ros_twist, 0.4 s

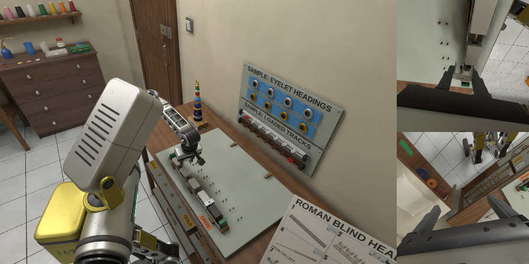R 270 -299 315, 0 0 -100, 0 100 0, 110. L 270 333 110, -11 29 -95, -94 -33 1, 40. Base. Camera 259 -367 862, 8 77 -64, 99 -11 -1

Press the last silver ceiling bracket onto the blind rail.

right_twist: {linear: {x: 0.000, y: 0.000, z: 0.000}, angular: {x: 0.00, y: 0.00, z: 0.00}}
right_gripper: {position: 0.110}
left_twist: {linear: {x: -0.049, y: 0.021, z: -0.050}, angular: {x: 0.08, y: -0.01, z: 0.21}}
left_gripper: {position: 0.032}
cmd_vel: {linear: {x: 0.000, y: 0.000}, angular: {z: 0.000}}
